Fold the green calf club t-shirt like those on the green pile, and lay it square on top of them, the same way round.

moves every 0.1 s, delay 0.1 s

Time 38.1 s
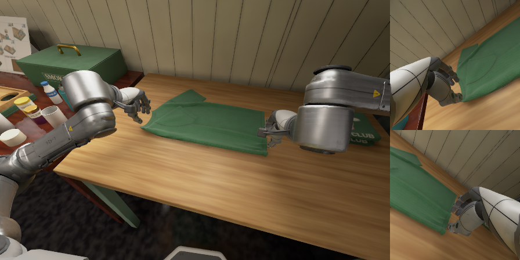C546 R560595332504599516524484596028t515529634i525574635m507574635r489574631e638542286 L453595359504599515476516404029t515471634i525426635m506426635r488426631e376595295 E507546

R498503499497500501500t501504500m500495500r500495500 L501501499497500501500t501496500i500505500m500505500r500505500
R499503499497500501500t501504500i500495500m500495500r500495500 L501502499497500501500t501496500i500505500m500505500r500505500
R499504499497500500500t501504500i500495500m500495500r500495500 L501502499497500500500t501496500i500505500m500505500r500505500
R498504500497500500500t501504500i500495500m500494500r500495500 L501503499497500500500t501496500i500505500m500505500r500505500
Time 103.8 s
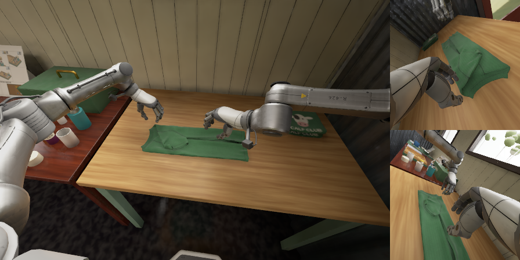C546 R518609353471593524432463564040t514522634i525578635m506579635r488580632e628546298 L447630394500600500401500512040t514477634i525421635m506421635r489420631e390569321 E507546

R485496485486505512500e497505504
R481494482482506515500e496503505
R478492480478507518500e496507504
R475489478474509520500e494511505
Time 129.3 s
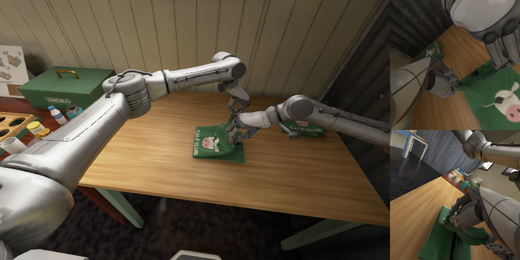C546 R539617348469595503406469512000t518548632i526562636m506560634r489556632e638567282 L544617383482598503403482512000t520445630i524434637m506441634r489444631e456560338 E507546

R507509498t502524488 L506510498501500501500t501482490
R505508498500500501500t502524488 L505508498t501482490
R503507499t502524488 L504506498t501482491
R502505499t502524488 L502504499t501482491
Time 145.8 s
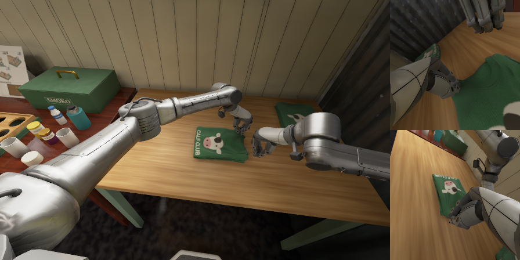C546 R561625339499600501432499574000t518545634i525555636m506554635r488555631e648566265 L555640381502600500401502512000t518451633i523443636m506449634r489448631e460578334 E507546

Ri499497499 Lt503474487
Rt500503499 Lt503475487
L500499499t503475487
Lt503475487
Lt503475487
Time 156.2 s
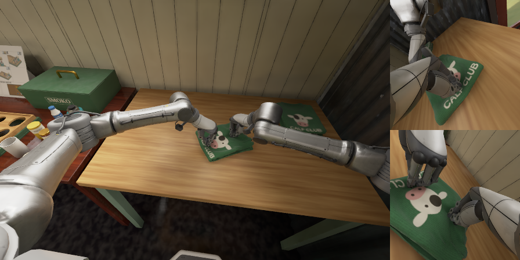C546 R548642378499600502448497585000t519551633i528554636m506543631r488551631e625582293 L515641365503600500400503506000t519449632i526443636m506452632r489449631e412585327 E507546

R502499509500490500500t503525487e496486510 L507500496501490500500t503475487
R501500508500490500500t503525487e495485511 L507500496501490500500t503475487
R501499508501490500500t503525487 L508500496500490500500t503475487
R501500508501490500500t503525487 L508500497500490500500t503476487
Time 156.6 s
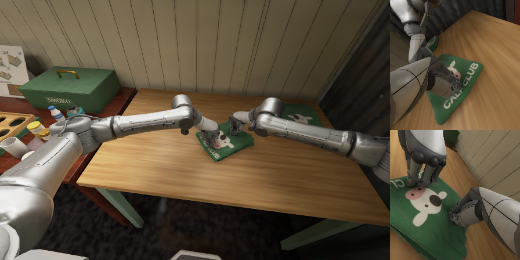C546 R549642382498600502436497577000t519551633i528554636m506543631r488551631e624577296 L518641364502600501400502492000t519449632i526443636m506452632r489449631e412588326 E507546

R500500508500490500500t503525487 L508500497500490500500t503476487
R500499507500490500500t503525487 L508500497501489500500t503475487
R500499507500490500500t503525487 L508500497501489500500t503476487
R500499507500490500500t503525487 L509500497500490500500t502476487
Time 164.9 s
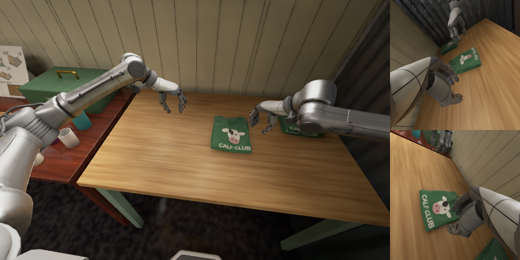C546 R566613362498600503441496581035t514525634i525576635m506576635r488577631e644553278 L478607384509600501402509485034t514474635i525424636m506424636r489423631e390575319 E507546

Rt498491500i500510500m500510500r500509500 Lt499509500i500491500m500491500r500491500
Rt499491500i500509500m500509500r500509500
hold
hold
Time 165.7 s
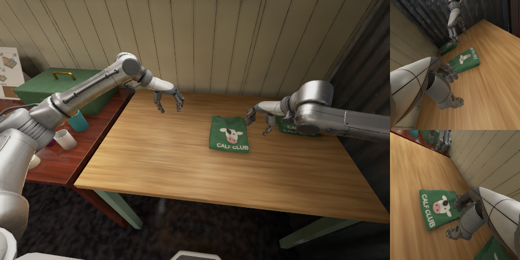C546 R561614364498600503440496580058t513514634i525588635m506588635r488589631e642553282 L471607383508600501402508483052t513483635i525415636m506415636r489414631e387575315 E505546

E419496
E436496
hold
hold
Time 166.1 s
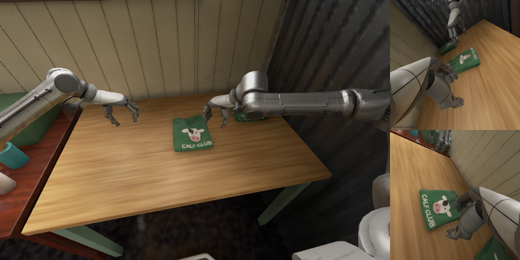C545 R519614375497600503419496559058t513514634i525588635m506588635r488589631e620554321 L427608367508600504411508455052t513483635i525415636m506415636r489414631e366575277 E488545

hold
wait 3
Rt500502500
R499500498500501500500t500503500i500499500r501497500
R497500497500503500500t501507499i500497500m500498500
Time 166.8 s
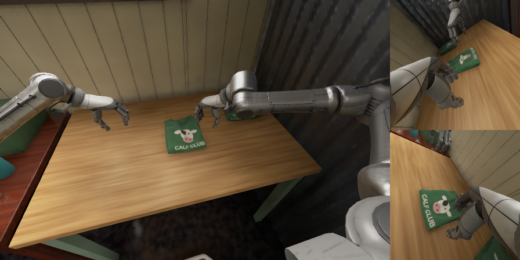C545 R513614375497600502417496556056t513515634i525588635m506588635r488589631e617554325 L422608365508600504413508452052t513483635i525415636m506415636r489414631e365575273 E486545

R494501496500505500500t500501500i500499500m500499500r500499500
R492503495500506500500t500501500i500499500r500499500
R491504494500507501500t500498500i500499500m500498500
R490505493501509501500r500498500
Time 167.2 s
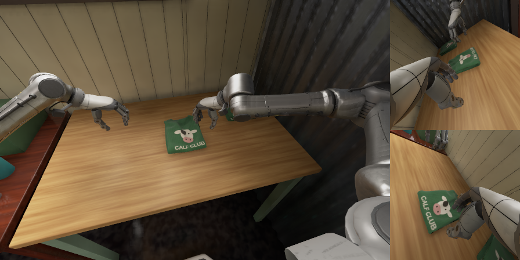C545 R511615374497600502421497562053t513518634i525586635m506587635r489587631e616556326 L422608365508600504413508452052t513483635i525415636m506415636r489414631e365575273 E486545

R488506492501510501500t500502500m500499500r500499500e490516506
R486507491501511501500t500500501i500499500m500499500r500499500e487519507
R485508491502512501500t500499500m500499500e486521507
R486509491502513502500t500499500
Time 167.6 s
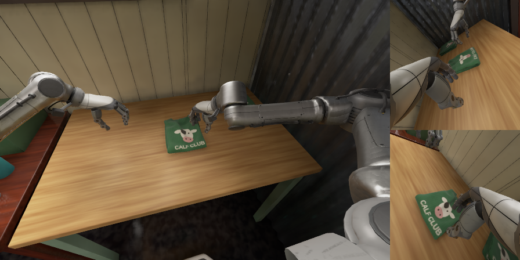C545 R505618371496600504433494574051t513518634i525585635m506585635r489585631e611564328 L422607365508600504413508452052t513483635i525415636m506415636r489414631e365575273 E486545

R487510492502513502500m500499500
R487510492502513501500
R487510492502513500500
R486511492502514501500
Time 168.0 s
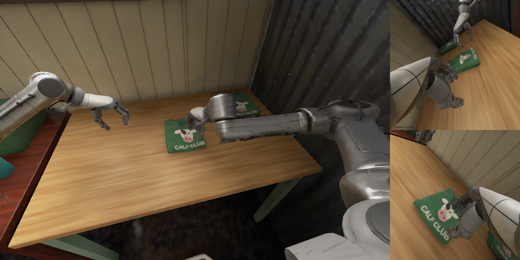C545 R500621369495600507447491584051t513517634i525584635m506584635r489585631e606572330 L422607365508600504413508452052t513483635i525415636m506415636r489414631e365575273 E486545

R486512492502515501500
R486513491502515501500r500499500
R488513492503514500500t500501500i500499500m500499500
R490513494503513500500e475519503
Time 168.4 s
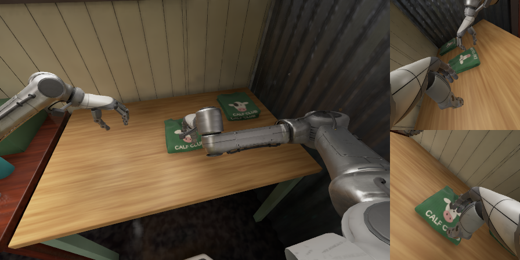C545 R495627366495599511465488593051t513517634i525584635m506584635r489585631e597582331 L422607365508600504413508452052t513483635i525415636m506415636r489414631e365575273 E486545

R493516495502509500500
R495518496501505500500
R498518498
R500517499
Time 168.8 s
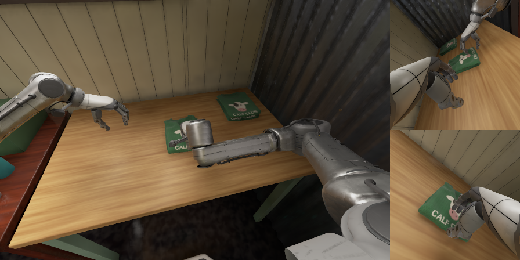C545 R492634365497599514476486596049t513518634i525584635m506583635r489584631e590590331 L422608365508600504413509452052t513483635i525415636m506415636r489414631e365575273 E486545

R501516499
R501514499
R500510499
R500507499
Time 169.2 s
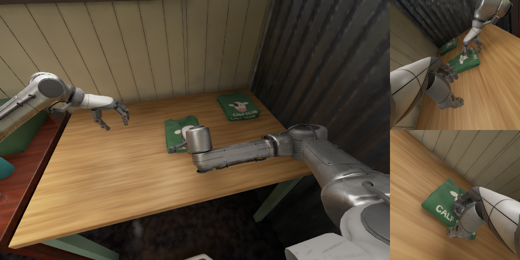C545 R492641365497599514476486596049t513518634i525584635m506583635r489584631e589595329 L422607365508600504413509452052t513483635i525415636m506415636r489414631e365575273 E486545

hold
R501501499
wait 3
R500500499
R500501499
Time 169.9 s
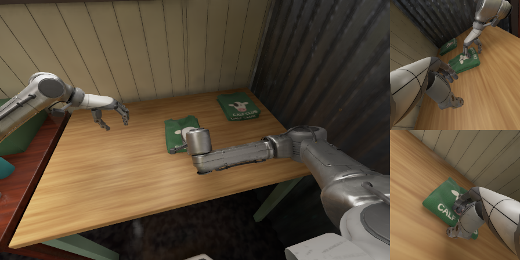C545 R492642365497599514476486596049t513518634i525584635m506583635r489584631e589595329 L422607365508600504413509452052t513483635i525415636m506415636r489414631e365575273 E486545

R500502499
hold
hold
R501500500
R501501500
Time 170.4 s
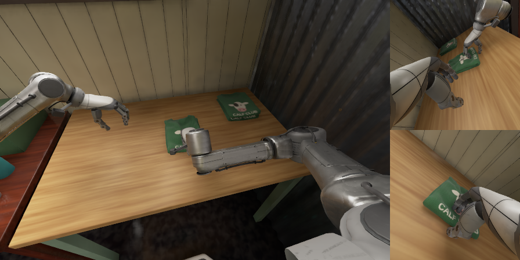C545 R492642365497599514476486596049t513518634i525584635m506583635r489584631e589596329 L422607365508600504413509452052t513483635i525415636m506415636r489414631e365575273 E486545

hold
R500501499
R500501499
R501502499
hold
Rm500501500
Ri500499501
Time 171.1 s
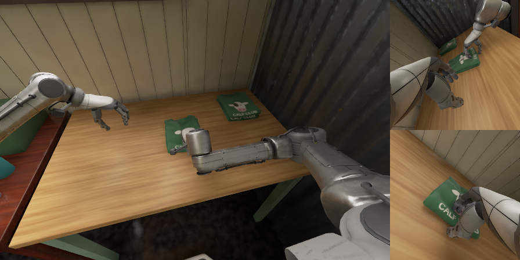C545 R492643365497599514476486596049t513518634i525584636m506584635r489584631e589596329 L422607365508600504413509452052t513483635i525415636m506415636r489414631e365575273 E486545

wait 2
Ri500498499r500497500
R500502500499500500500t500505499i500495499m500499500r500494500
Rt501513498i499492498m500496499r500494500
R501501500499500500500t502523495i499487498m500494499
Rt501520496i499488498m500493499r500497500
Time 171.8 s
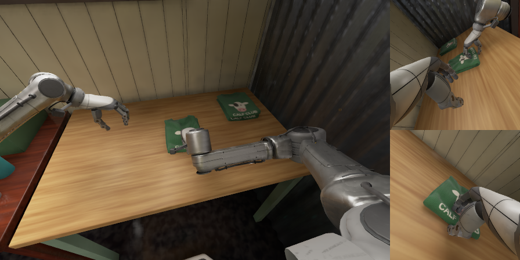C545 R492643365497599513476487596037t515526633i524578635m506582634r489579631e589596329 L422608365508600504413509452052t513483635i525415636m506415636r489414631e365575273 E486545

R501500499501500500500t501523493i499485497m500490499r500496500
R500501498t500516495i499487497m500491499r500495500
R500502498501500500500t499509497i500491498m500493499r500494500
R501501499502500500500t498503500m500495500r500494500
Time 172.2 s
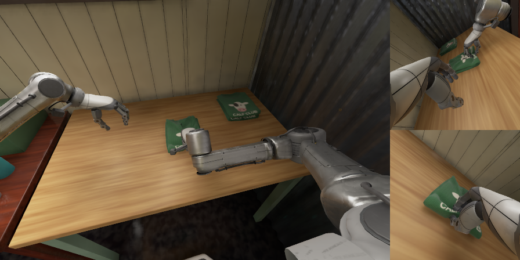C545 R492643365497599514476486596005t519547628i524566633m506572633r489573631e589596328 L422607365508600504413509452052t513483635i525415636m506415636r489414631e365575273 E486545

R501501499t498499501i500495499r500494500
R501502499502500501500t498499501r500495500
R501503499502500501500t498499501i500496500r500496500
R501502499503500501500t499504499i499494499m500496500r500497500
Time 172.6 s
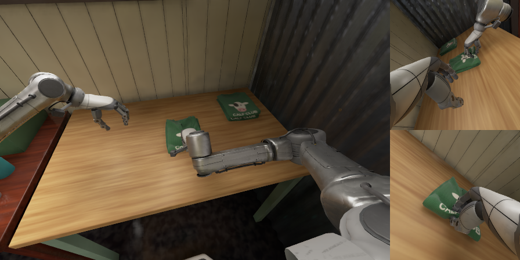C545 R492643365496599517476483596006t518544630i524564633m506570634r489568632e589597328 L422607365508600504413509452052t513483635i525415636m506415636r489414631e365575273 E486545

R501501498503500501500t499506499
R501502498t501515495i499490497m500493499r500497499
Rt501517493i499488496m500493498
R501502499500500500500t501518492i499486495m500492497r500496500
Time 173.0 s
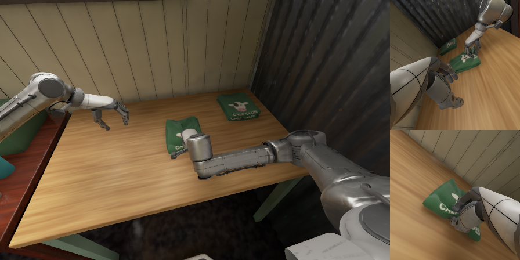C545 R492643365495598520476479595003t518546631i524564634m507568634r489566632e590598327 L422607365508600504413509452052t513483635i525415636m506415636r489414631e365575273 E486545

Rt501518492i498485495
Rt501518492m499492498r500497500
Rt501518492r500497499
Rt501519491i498484494m499492498r500497499
Rt501520491m500491497r500497499
Rt502520491r500497500
Rt502520491i498484494
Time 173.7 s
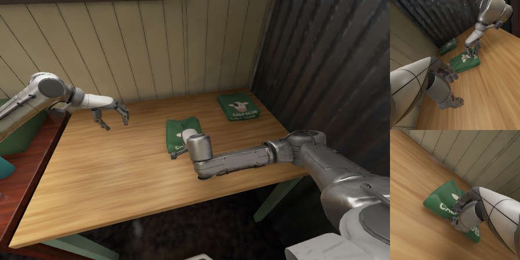C545 R492643365495598521476479595002t518546631i524563635m506565634r489562632e590598327 L422607365508600504413509452052t513483635i525415636m506415636r489414631e365575273 E486545

Rt502521491i498483494r500497500
Rt502521491
Rt502521490m500491497r500497499
Rt502522490i497482493m500490497r500497499
Rt502522490
Rt502522490r500497499
Rt502523489r500496499
R501499499500500500500t502523489m499490496
Rt502523489
R501497500t502523489
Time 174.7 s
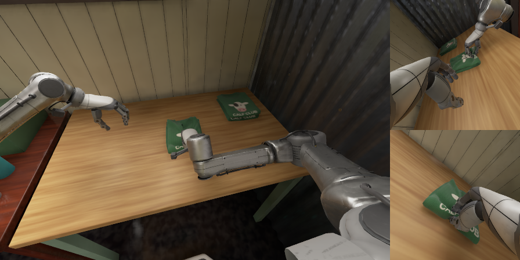C545 R492643365495598521476479595002t518545632i525562636m507564635r489560632e590598327 L422607365508600504413509452052t513483635i525415636m506415636r489414631e365575273 E486545

R501493500t502523489
R501488500t502523489
R500483501501500501500t502523489
R500480502502500501500t502523489i497482492
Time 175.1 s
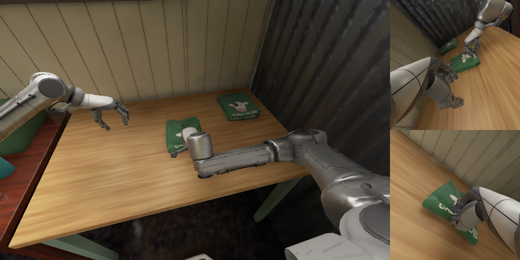C545 R492640365495598521476479595001t518545632i525562636m506563635r489558632e590596328 L422607365508600504413509452052t513483635i525415636m506415636r489414631e365575273 E486545

R500477503502500500500t502523489
R500475504502500500500t502523489e498487508
R500474505503500500500t502523489e498486508
R500475506503500501500t502523489e498487507
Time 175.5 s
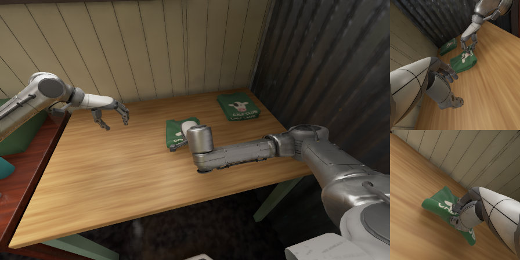C545 R492632367494597523476476594001t518545632i524562636m506563635r489558632e590593330 L422607365508600504413509452052t513483635i525415636m506415636r489414631e365575273 E486545

R499475507503500501500t502523489e498487507
R499475508t502523489
R499474509503501501500t502523489
R499476510t502523489
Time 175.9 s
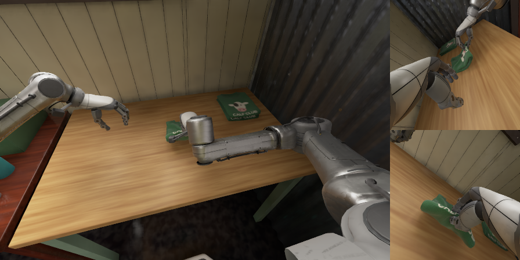C545 R491620370493596527477472593001t518545632i524562636m506563635r489558632e589587333 L422607365508600504413509452052t513483635i525415636m506415636r489414631e365575273 E486545

R499476511503500501500t502523489
R499476511503500500500t502523489
R499477511503500500500t502523489e498484507
R499477512503500501500t502523489
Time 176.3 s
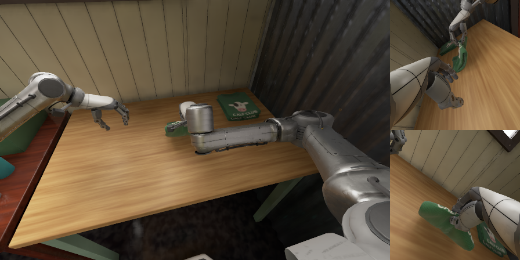C545 R490612375493595530477469592001t518545632i524563636m506563635r489558632e589584335 L422607365508600504413509452052t513483635i525415636m506415636r489414631e365575273 E486545

R500478512503500501500t502523489
R500478512503500501500t502523489
R501479513503500501500t502523489
R502479514503500501500t502523489
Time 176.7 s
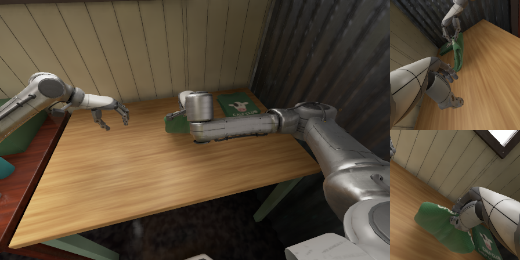C545 R490603380492594534478465591001t518545632i524563636m506563635r489558632e588578337 L422608365508600504413509452052t513483635i525415636m506415636r489414631e365575273 E486545

R503479516503500501500t502523489
R504479517503500501500t502523489
R505480517503500501500t502523489
R505481517t502523489e504488502
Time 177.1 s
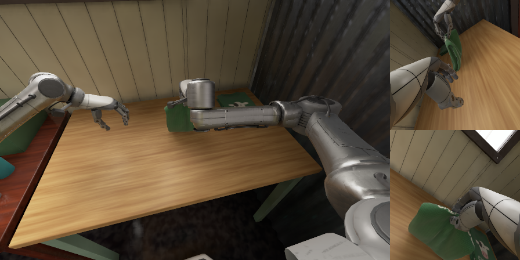C545 R491595387491592537478462590001t518546632i524563636m506563635r489558632e589574338 L422608365508600504413509452052t513483635i525415636m506415636r489414631e365575273 E486545

R506481517502500501500t502523489e503486502
R507481517503500501500t502523489
R507483517503500501500t502523489
R508484517503500500500t502523489
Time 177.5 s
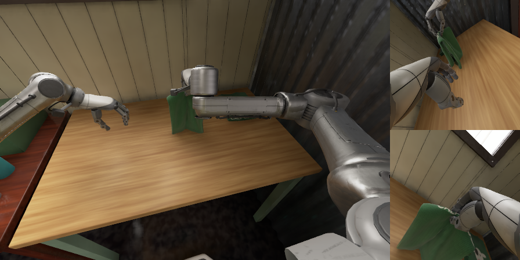C545 R493588395490591540478459589001t518546632i524563636m506563635r489558632e591568338 L422608365508600504413509452052t513483635i525415636m506415636r489414631e365575273 E486545

R509485518t502523489
R509486517502500501500t502523489
R511487517502500501500t502523489
R512488516502500501500t502523489
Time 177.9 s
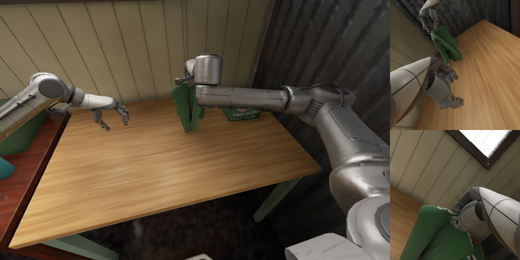C545 R496582403490590542478456587001t518546632i524563636m506563635r489558632e592565338 L422608365508600504413509452052t513483635i525415636m506415636r489414631e365575273 E486545

R513489515502500501500t502523489
R512491513t502523489
R510493511502500500500t502523489
R508494508t502523489e502495500
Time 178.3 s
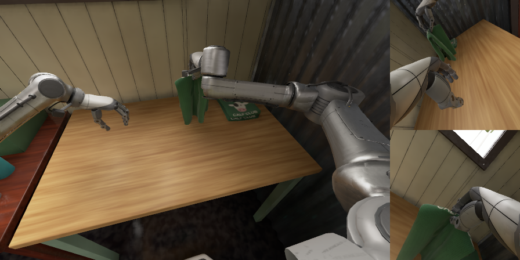C545 R501578409489589544479455586001t518546632i524563636m506564635r489558632e595563337 L422608365508600504413509452052t513483635i525415636m506415636r489414631e365575273 E486545

R506496506t502523489
R505497504t502523489
Rt502523489
R501498499t502523489
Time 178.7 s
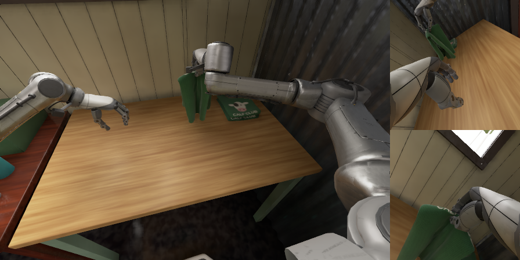C545 R503576413489589545479454586001t518546632i524563636m506564635r489558632e597561337 L422607365508600504413509452052t513483635i525415636m506415636r489414631e365575273 E486545

Rt502523489
Rt502523489
Rt502523489
Rt502523489
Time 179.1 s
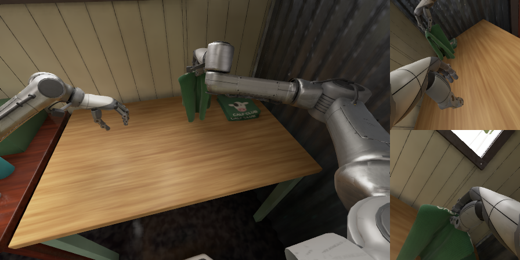C545 R503576413489589545479454586001t518546632i524563636m506564635r489558632e597561337 L422607365508600504413508452052t513483635i525415636m506415636r489414631e365575273 E486545

Rt502523489
Rt502523489
Rt502523489
Rt502523489
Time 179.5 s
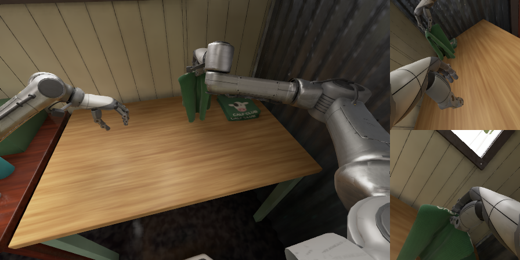C545 R503576413489589545479453586001t518546632i524563636m506564635r489558632e597561337 L422607365508600504413508452052t513483635i525415636m506415636r489414631e365575273 E486545

Rt502523489
Rt502523489
Rt502523489
Rt502523489
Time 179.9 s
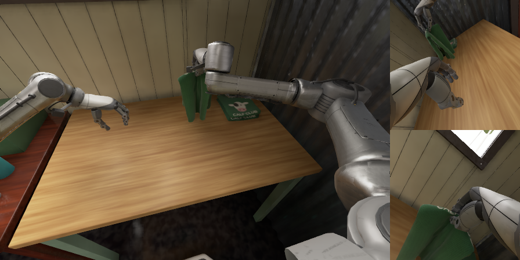C545 R503576413489589545479453586001t518546632i524563636m506564635r489558632e597561337 L422607365508600504413508452052t513483635i525415636m506415636r489414631e365575273 E486545

Rt502523489
Rt502523489
Rt502523489
Rt502523489
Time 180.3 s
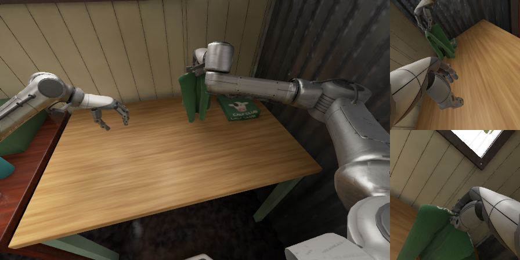C545 R503576413489589545479453586001t518546632i524563636m506564635r489558632e597561337 L422607365508600504413508452052t513483635i525415636m506415636r489414631e365575273 E486545

Rt502523489
Rt502523489
Rt502523489
Rt502523489 Lt500499500i499502500m500502500r500502500
Rt502523489 L502497500499499499500
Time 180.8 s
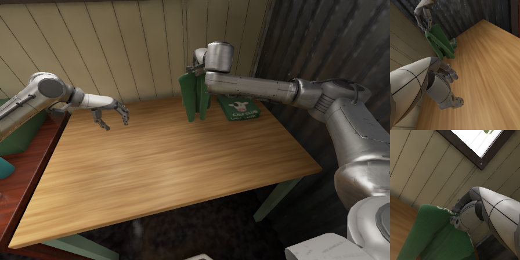C545 R503576413489589545479453586001t518546632i524563636m506564635r489558632e597561337 L422607365508600504413508452052t513483635i525415636m506415636r489414631e365575273 E486545

Rt502523489 L503494501499497499500
Rt502523489 L505491503498495498500
Rt502523489 L507488504497494497500
Rt502523489 L510486506497493496500
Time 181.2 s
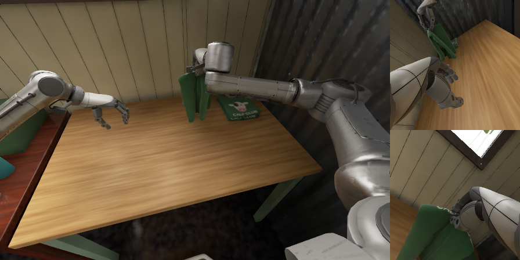C545 R503576413489589545479453586001t518546632i524563636m506564635r489558632e597561337 L423606365509600502415509449050t513482635i524417636m506417636r489416631e365574273 E486545

Rt502523489 L511484507496492496500i500499500m500499500r500499500
Rt502523489 L513481508495490495500
Rt502523489 L514479509495489494500t500501500
Rt502523489 L515479510496488493500
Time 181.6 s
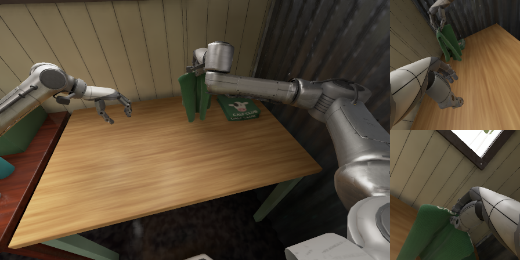C545 R503576413489589545479453586001t518546632i524563636m506564635r489558632e597561337 L428600368515599497422510439050t513482635i524416636m506416636r489415631e367572277 E486545

Rt502523489 L515481510496488493500i500499500m500499500
Rt502523489 L515481511496489493500
Rt502523489 L516482511496489492500r500499500
Rt502523489 L516483511496489492500
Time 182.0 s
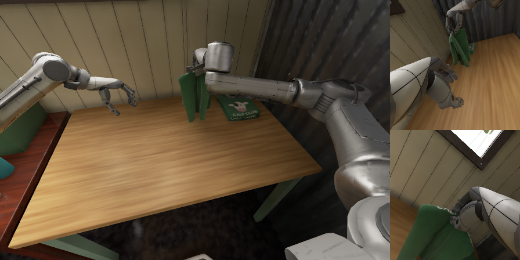C545 R503576413489589545479453586001t518546632i524563636m506564635r489558632e597561337 L434592373525597494434513426052t513483635i524415636m506415636r489415631e370570281 E486545

Rt502523489 L516484511496489492500t500501500i500499500m500499500r500499500
Rt502523489 L516485510497489492500
Rt502523489 L516486510498489492500
Rt502523489 L517487511498489491500r500499500
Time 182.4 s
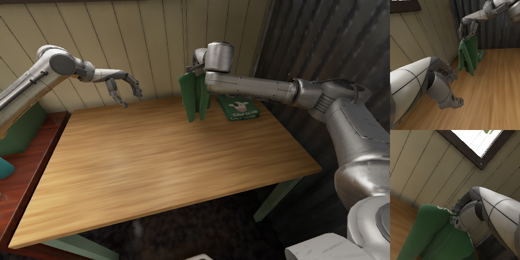C545 R503576413489589545479454586001t518546632i524563636m506564635r489558632e597561337 L441585378537593493448515416053t513484635i524415636m506414636r489414631e373570285 E486545

Rt502523489 L517488511498489491500t500501500i500499500m500499500
Rt502523489 L517490511499489491500
Rt502523489 L518491511499489491500
Rt502523489 L518493511499490491500r500499500
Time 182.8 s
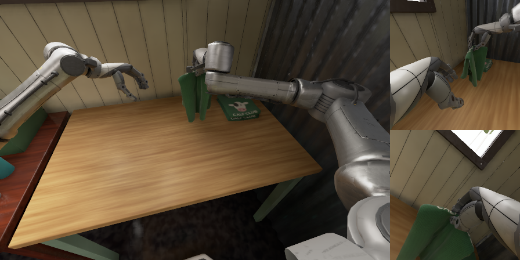C545 R503576413489589545479454586001t518546632i524563636m506564635r489558632e597561337 L448580383549587497464517408055t513484635i525414636m506413636r489413631e376571287 E486545

Rt502523489 L518493511500490490500t500501500i500499500m500499500
Rt502523489 L518494512500489489500r500499500
Rt502523489 L518494513501488489500r500499500
Rt502523489 L519495514501488489500t500501500i500499500r500499500
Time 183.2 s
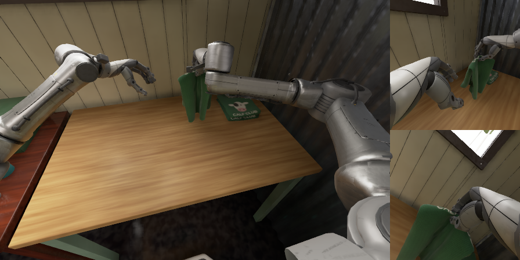C545 R503576413489589545479454586001t518546632i524563636m506564635r489558632e597561337 L456577389561579504481520404056t513485635i525413636m506413636r489412631e380576290 E486545

Rt502523489 L520496514502488488500t500502500m500499500r500499500
Rt502523489 L521496514503489489500i500499500r500499500
Rt502523489 L521497513503490489500i500499500r500499500
Rt502523489 L521497513503491491500e524518508
